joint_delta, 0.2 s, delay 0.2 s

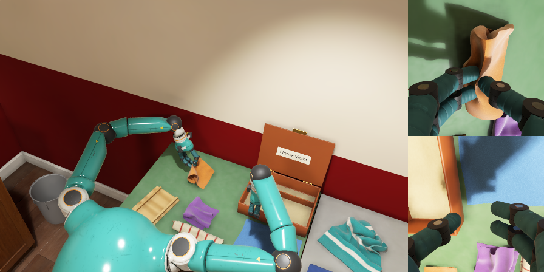R joints 141 113 -84 121 107 -96 -139, 428 -376 178, 17 0 -98, -98 4 -17, 31, tips 0 -25 145, 12 23 146, -12 23 146. L joints 132 48 -91 75 -60 68 -40, 613 5 82, 1 -37 -93, 0 -93 37, 0, tips 0 11 146, 12 -4 147, -12 -5 146. Torso joints 298. Base. Camera -461 -559 1336, 68 32 -66, 43 -90 0

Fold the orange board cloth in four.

R499500499500499501500501t500500500i500500500m500500500 L440581500550511451436500t500481491i500515493m500512494 T501 B500500500
